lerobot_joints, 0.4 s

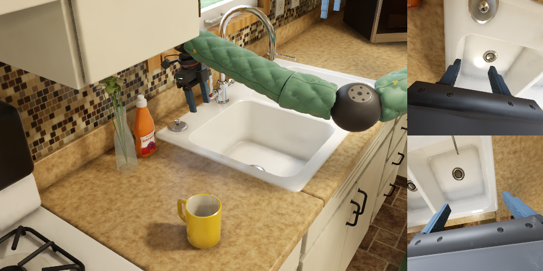R joints 101 26 -90 101 -80 93 -105, 740 33 1154, 0 0 -100, 0 -100 0, 110. L joints 67 51 -47 61 68 -112 2, 880 660 995, -18 -5 -98, 0 -100 5, 58. Torso joints 691. Camera 184 1566 1582, 51 -68 -52, -81 -59 -2
{"right_j1.pos": 101.0, "right_j2.pos": 25.8, "right_j3.pos": -89.6, "right_j4.pos": 100.8, "right_j5.pos": -79.8, "right_j6.pos": 93.0, "right_j7.pos": -104.6, "right_grip.pos": 100, "left_j1.pos": 66.5, "left_j2.pos": 50.9, "left_j3.pos": -47.5, "left_j4.pos": 60.6, "left_j5.pos": 68.3, "left_j6.pos": -112.0, "left_j7.pos": 2.3, "left_grip.pos": 53, "t1.pos": 690.6}

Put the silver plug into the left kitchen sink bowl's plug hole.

{"right_j1.pos": 101.0, "right_j2.pos": 25.8, "right_j3.pos": -89.6, "right_j4.pos": 100.9, "right_j5.pos": -79.8, "right_j6.pos": 93.0, "right_j7.pos": -104.6, "right_grip.pos": 100, "left_j1.pos": 70.0, "left_j2.pos": 45.0, "left_j3.pos": -50.2, "left_j4.pos": 49.8, "left_j5.pos": 62.7, "left_j6.pos": -99.5, "left_j7.pos": -2.5, "left_grip.pos": 47, "t1.pos": 691.0}
